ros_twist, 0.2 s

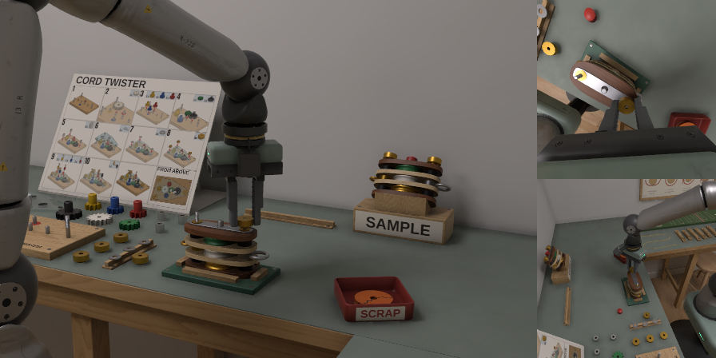R 401 -168 106, 0 0 -100, 63 -78 0, 26. Camera -512 -651 435, 87 42 -25, 44 -90 1

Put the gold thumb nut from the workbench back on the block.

twist: {linear: {x: 0.000, y: 0.000, z: 0.000}, angular: {x: 0.00, y: 0.00, z: -0.03}}
gripper: {position: 0.000}
